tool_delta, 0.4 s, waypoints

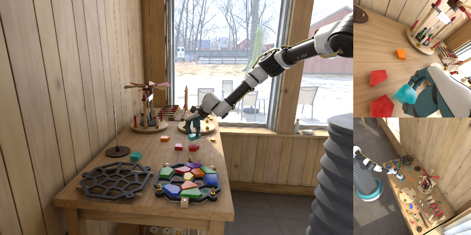R 87 423 1100, 0 100 1, -63 -1 77, 36, tips 15 19 124, 24 72 125, 6 68 125, -10 42 56, -22 42 51. Base. Camera 489, 0 29 96, 100 0 0

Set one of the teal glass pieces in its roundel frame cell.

R612390485500500503485t501515497i499493499m500493498r500500500l500500500 B500500500
